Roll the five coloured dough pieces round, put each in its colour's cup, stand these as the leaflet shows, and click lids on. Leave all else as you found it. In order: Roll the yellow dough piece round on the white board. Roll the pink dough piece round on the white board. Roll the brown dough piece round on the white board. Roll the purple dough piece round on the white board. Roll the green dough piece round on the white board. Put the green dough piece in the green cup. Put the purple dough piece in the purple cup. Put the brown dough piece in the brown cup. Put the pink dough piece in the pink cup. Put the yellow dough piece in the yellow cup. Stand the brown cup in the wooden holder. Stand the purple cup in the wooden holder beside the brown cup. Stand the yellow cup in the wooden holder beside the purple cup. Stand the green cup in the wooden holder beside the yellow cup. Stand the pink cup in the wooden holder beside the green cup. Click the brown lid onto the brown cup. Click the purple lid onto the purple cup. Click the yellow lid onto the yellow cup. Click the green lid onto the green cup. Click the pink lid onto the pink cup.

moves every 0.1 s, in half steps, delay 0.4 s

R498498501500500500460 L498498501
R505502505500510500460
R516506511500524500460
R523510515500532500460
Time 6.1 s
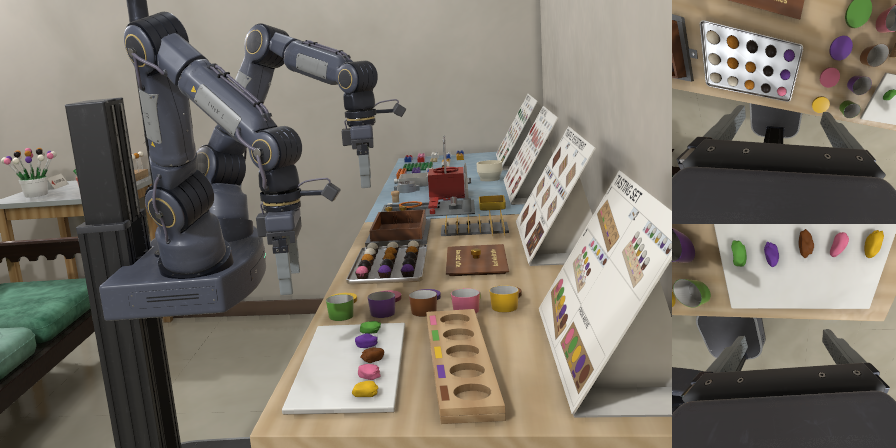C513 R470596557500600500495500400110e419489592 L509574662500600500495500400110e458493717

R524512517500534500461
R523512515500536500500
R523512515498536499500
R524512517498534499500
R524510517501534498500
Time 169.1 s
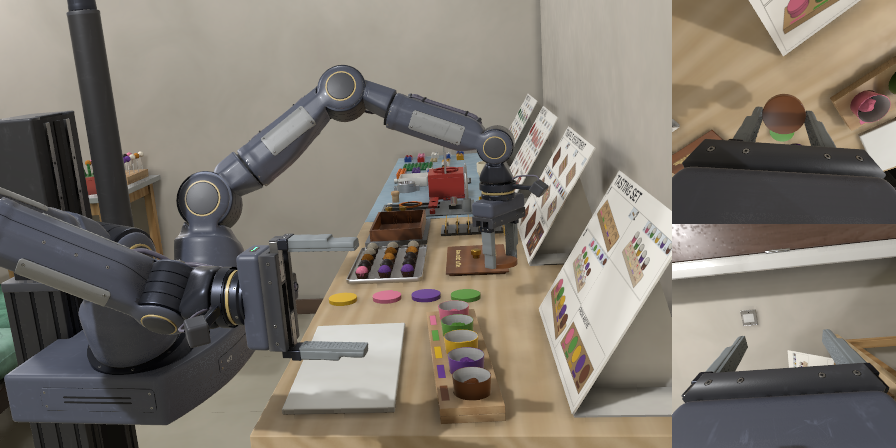C513 R498566440596500471500600500110e377524442 L568608594500600500426500432060e499519617

L465500401
L464500403
L465498401498500499500
L466498404
L464498403
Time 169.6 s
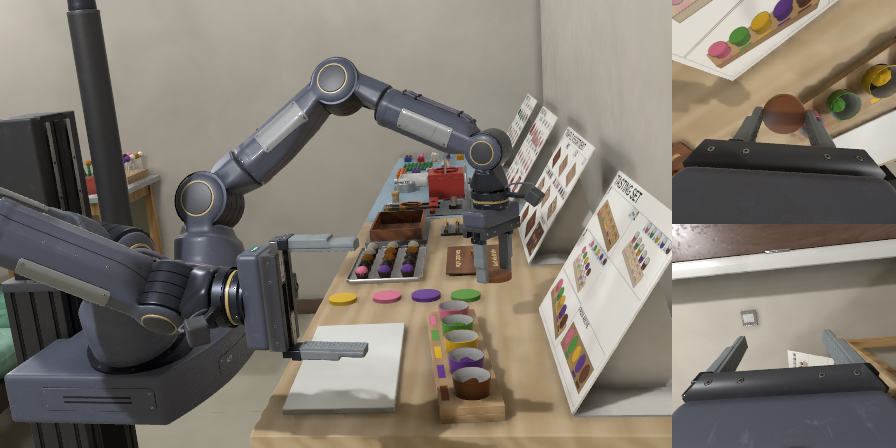C513 R498566440596500471500600500110e377524442 L559607567500600501427500432060e498517605

L464498405
L463498401
L466498404
L465498406
L465498406
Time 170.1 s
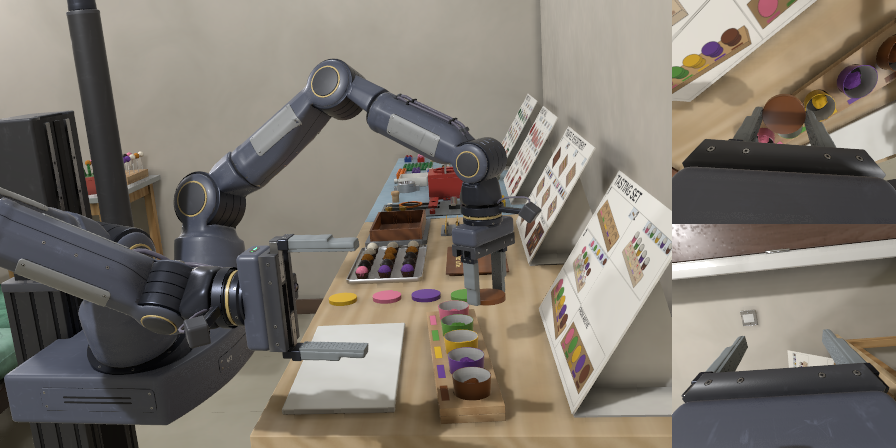C513 R498566440596500471500600500110e377524442 L550607540500600500427500432060e497518590

L468498413
L470500419
L475498433
L480498445
L483498456
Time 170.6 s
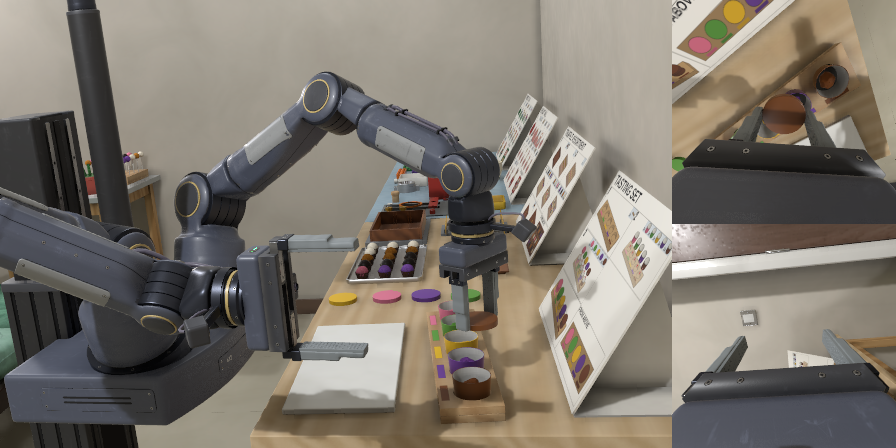C513 R498566440596500471500600500110e377524442 L541607514500600500427500432060e494524572

L486500467
L489498478
hold
hold
hold
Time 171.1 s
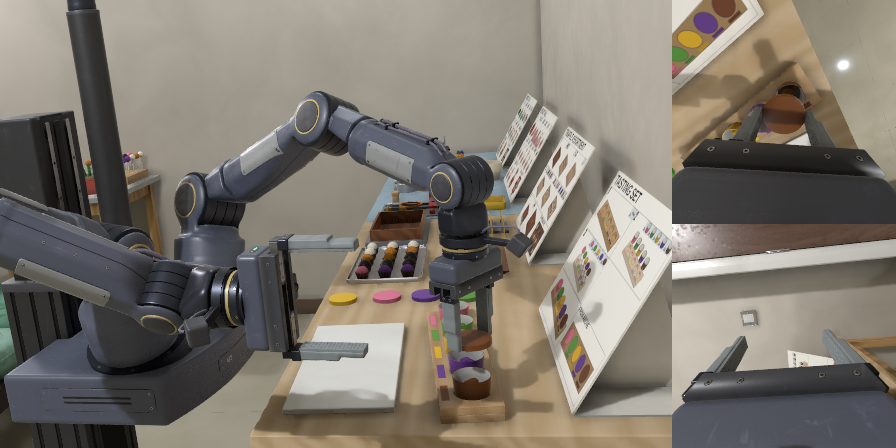C513 R498566440596500471500600500110e377524442 L536607499500600500426500432060e491530561

hold
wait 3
L501520502
L501542502
L501548502
L501540502
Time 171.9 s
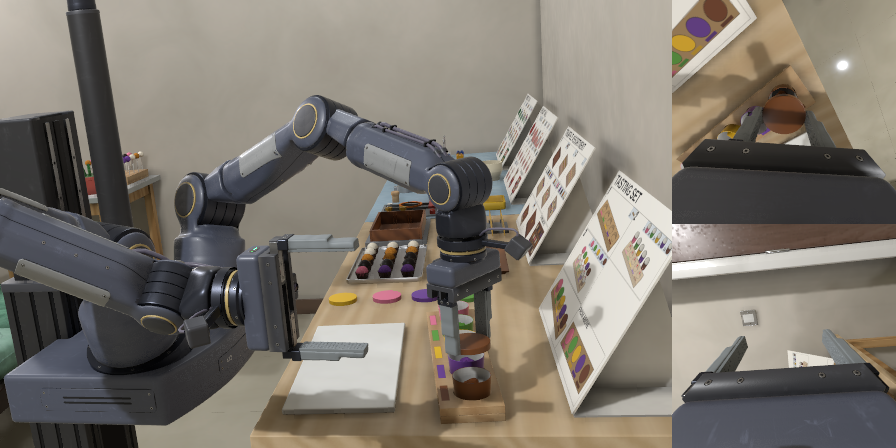C513 R498566440596500471500600500110e377524442 L536607498500600500426500432060e491531560

L499530502
L497520503
L498514501
L499514502
L499514502
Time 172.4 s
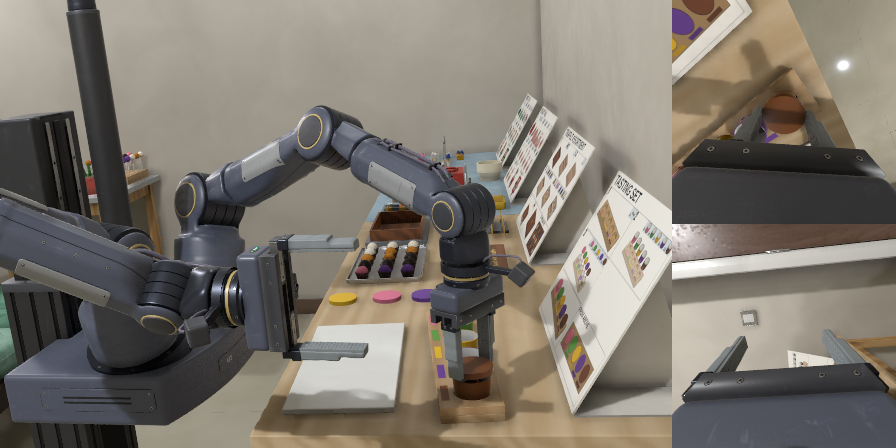C513 R498566440596500471500600500110e377524442 L536618498500600500427500432060e492536559

L499518504
L499518504
hold
L497508503
L497502503
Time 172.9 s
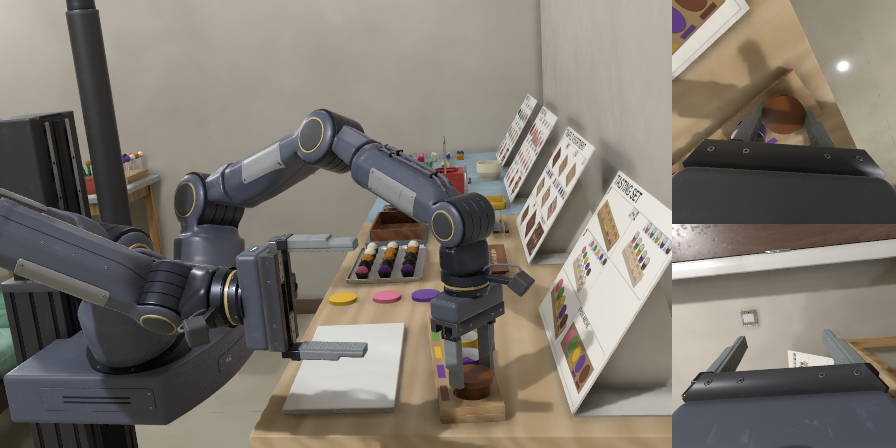C513 R498566440596500471500600500110e378524442 L536620498500600499427500432060e493537559

L497500503
hold
hold
L497500503502500501516
hold
hold
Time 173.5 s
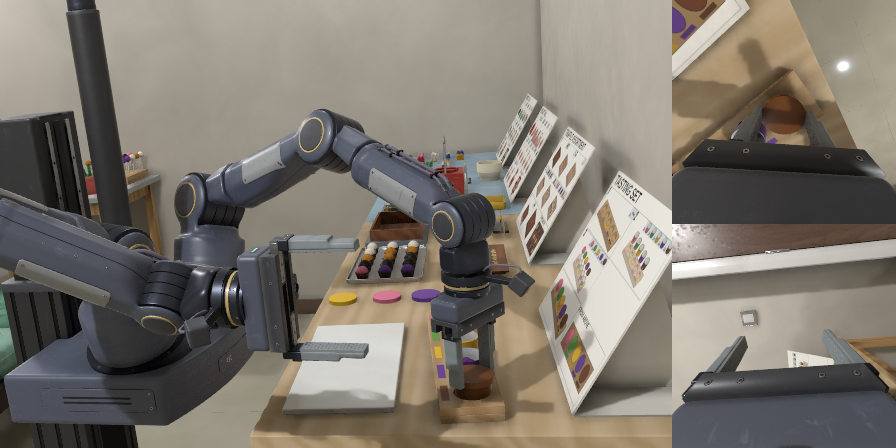C513 R498566440596500471500600500110e378524442 L536620498500600499427500432060e493536559

hold
hold
hold
L498486506
L500464515
L500456539498502499500
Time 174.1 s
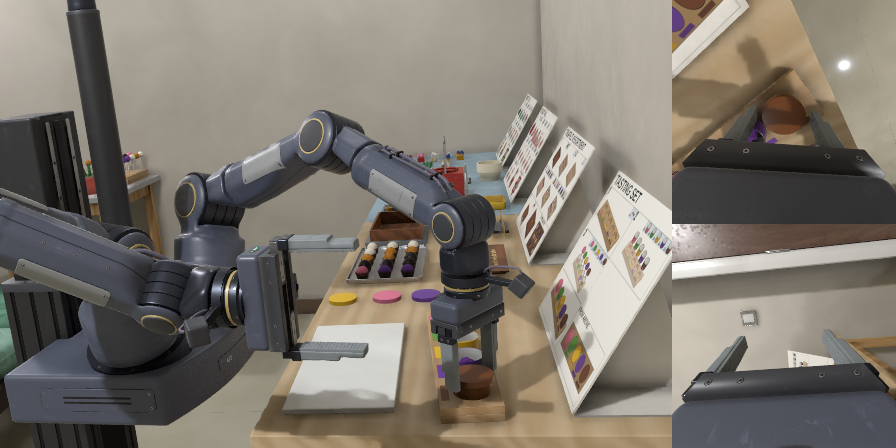C513 R498566440596500471500600500110e377524442 L536620498500600500427500432076e492537558

L499470574
L498488601500502500500
L497496609e511446582
L497498611499502502500
L496498613499502502500
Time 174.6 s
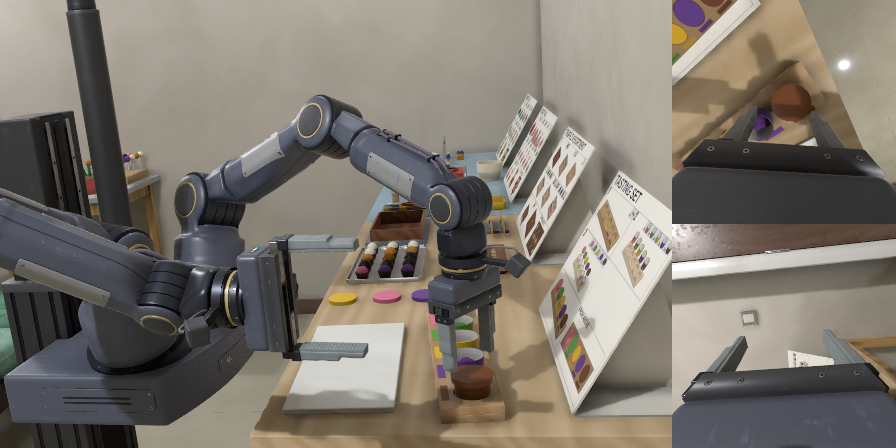C513 R498566440596500471500600500110e377524442 L536613506500600500426500433076e493527566

L496498613502502501500
L497498611502502501500
L497498609500502500500
L499498612500502500500
L498498607
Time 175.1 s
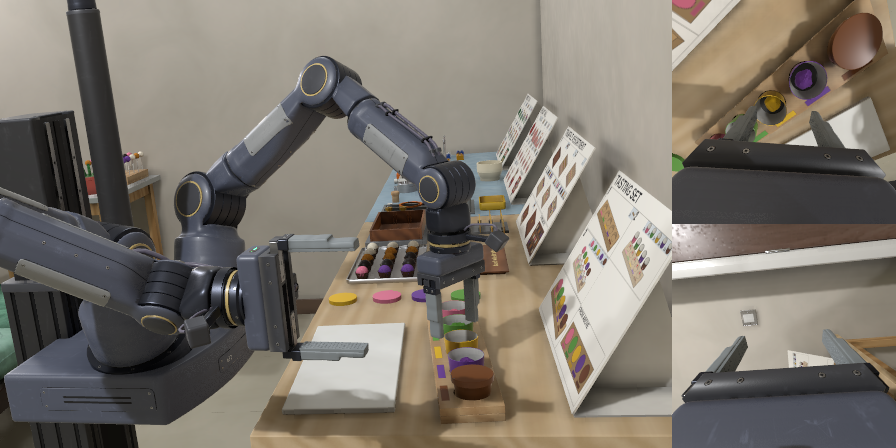C513 R498566440596500471500600500110e377524442 L535613536500600500425500434076e493513589

L497500609500502500500
L497500609
L496498613502502501500
L497498611502502501500
L497500609500502500500
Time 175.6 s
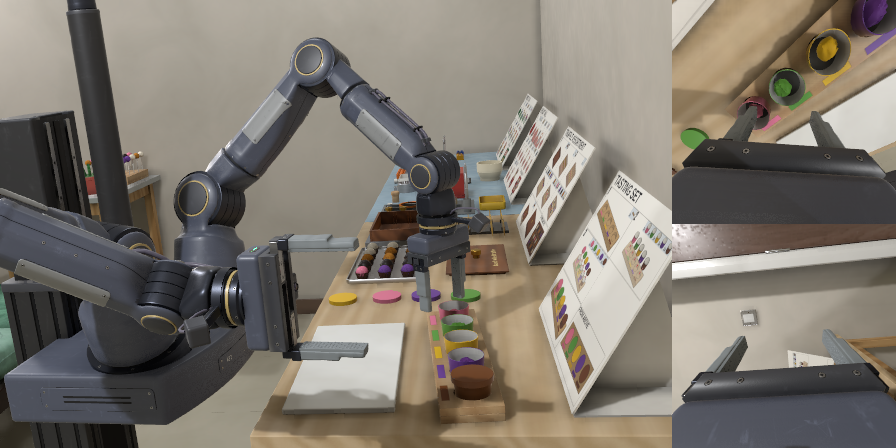C513 R498566440596500471500600500110e377524442 L535613565500600499423500436076e489506608

L499500612500502500500
L497500609
L497502603500502500500
L496510598500502500500
L498520582500502500500
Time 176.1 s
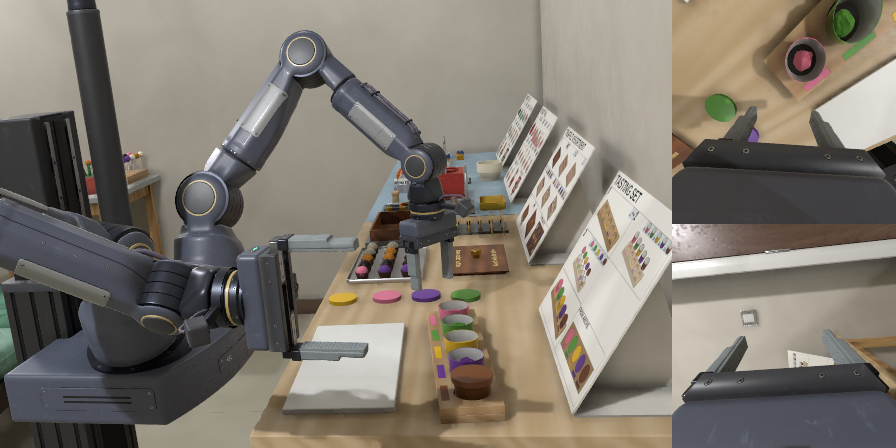C513 R498566440596500471500600500110e377524442 L535613595500600500422500437076e483503624

L498530562
L499536543
L498536522
L498526508
L497512503
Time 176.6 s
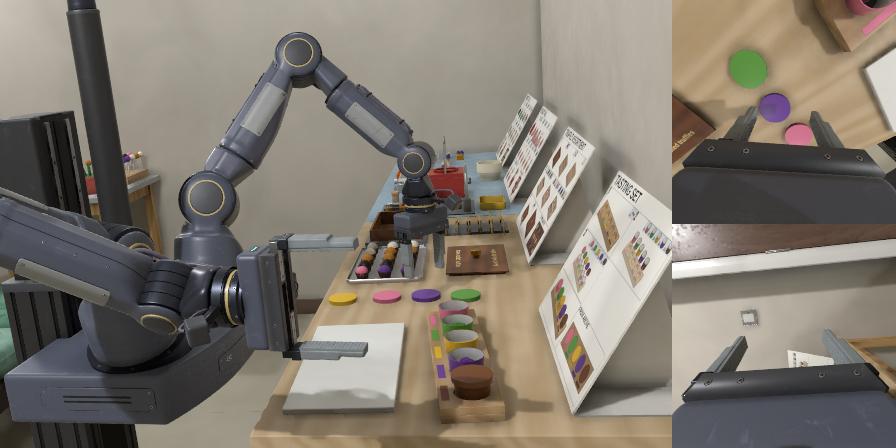C513 R498566440596500471500600500110e377524442 L534617619500600499421500439076e480504634

L499500502500502500500
hold
hold
hold
L499512502
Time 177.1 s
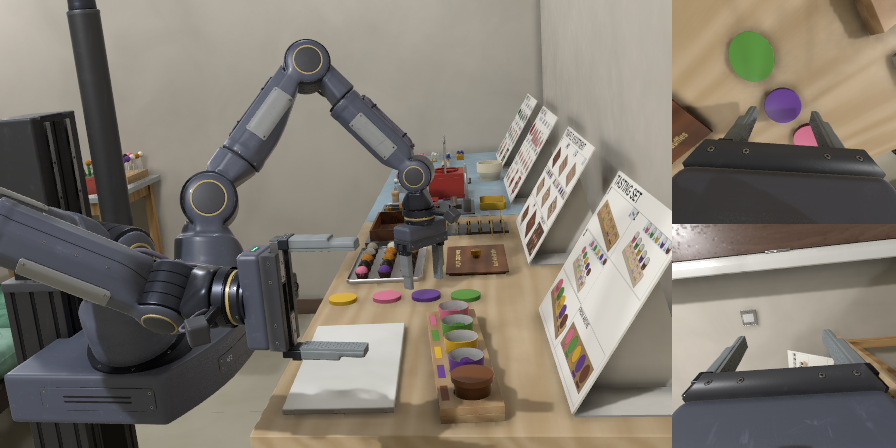C513 R498566440596500471500600500110e377524442 L534623622500600500421500439076e483507636

L503526503
L503528503
L499524502
L498520499
L498514499
L498506501
